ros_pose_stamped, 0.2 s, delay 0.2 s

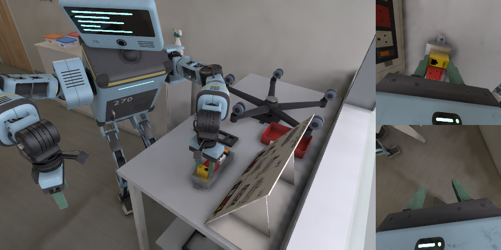R 556 -400 120, 0 -1 -100, 98 -18 0, 65. L 651 43 65, 0 -1 -100, -94 -34 1, 44. Base. Camera 1112 -351 681, -67 46 -58, 55 83 2
right_pose: {position: {x: 0.5560, y: -0.4003, z: 0.1201}, orientation: {x: 0.767, y: 0.642, z: -0.001, w: 0.003}}
right_gripper: {position: 0.0648}
left_pose: {position: {x: 0.6509, y: 0.0434, z: 0.0652}, orientation: {x: 0.818, y: -0.575, z: 0.000, w: 0.004}}
left_gripper: {position: 0.0438}
base: {forward: 0.0000, left: 0.0000, turn_left: 0.000}

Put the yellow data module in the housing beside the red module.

right_pose: {position: {x: 0.5561, y: -0.4003, z: 0.1202}, orientation: {x: 0.767, y: 0.642, z: -0.001, w: 0.003}}
left_pose: {position: {x: 0.6503, y: 0.0443, z: 0.0464}, orientation: {x: 0.817, y: -0.576, z: -0.003, w: 0.005}}
left_gripper: {position: 0.0338}
